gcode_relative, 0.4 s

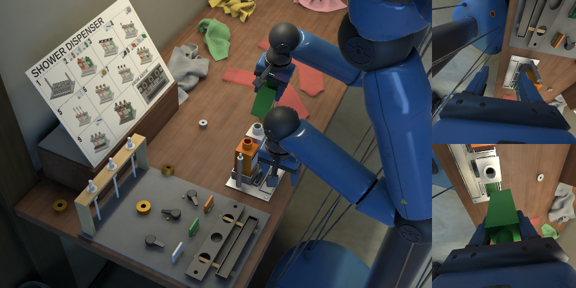R 362 -124 1018, 18 -21 -96, 98 8 17, 54. L 219 129 995, 1 -26 -96, 100 1 1, 64. Base. Camera -10 925 1910, 32 -63 -71, -89 -46 1

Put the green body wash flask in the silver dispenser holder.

T1 G91 G1 X-5.6 Y0.9 Z-64.8 A-2.9 B8.5 C-3.5 S44.0
M100 (base) 0.3 0.0 0.0
